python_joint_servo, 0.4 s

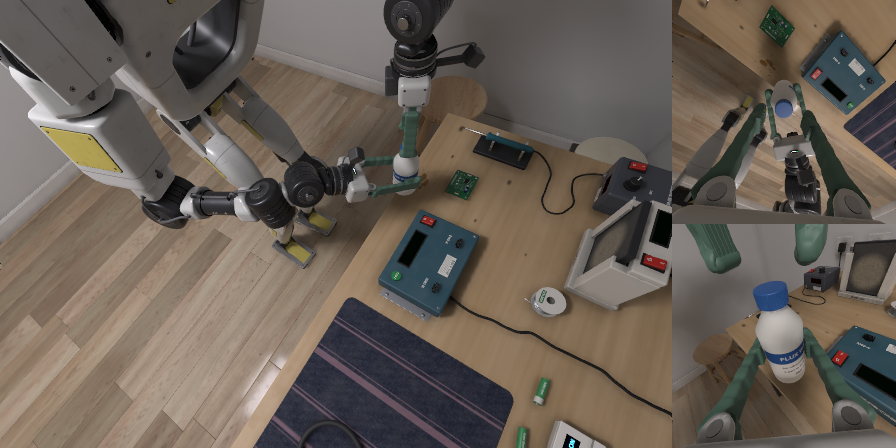R joints 26 8 -20 112 -35 -28 -164, 543 14 122, 61 73 -31, 77 -64 0, 50. L joints 138 1 -109 90 -72 19 -153, 538 8 241, 0 0 -100, 48 -88 0, 56. Torso joints 435. Camera 725 -413 739, -36 32 -87, 83 54 -14
right.servo_j([0.460, 0.142, -0.348, 1.948, -0.606, -0.495, -2.870])
right.gripper.move(0.050)
left.servo_j([2.403, 0.019, -1.895, 1.571, -1.252, 0.328, -2.664])
left.gripper.move(0.056)
torso.move(0.435)

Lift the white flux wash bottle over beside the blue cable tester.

right.servo_j([0.463, 0.143, -0.348, 1.952, -0.609, -0.498, -2.864])
right.gripper.move(0.044)
left.servo_j([2.405, 0.017, -1.913, 1.576, -1.230, 0.326, -2.655])
left.gripper.move(0.053)
torso.move(0.434)
